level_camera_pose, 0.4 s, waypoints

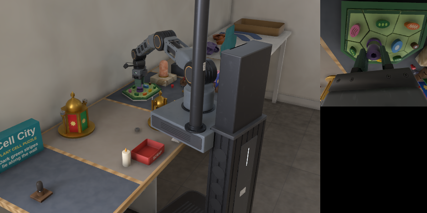R -125 825 1964, 0 100 0, 35 0 94, 33. Base. Camera 1693, 0 45 89, 100 0 0
R469706741500600500535500594033 B500500500

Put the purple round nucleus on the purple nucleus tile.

R469709741500600500535500594000
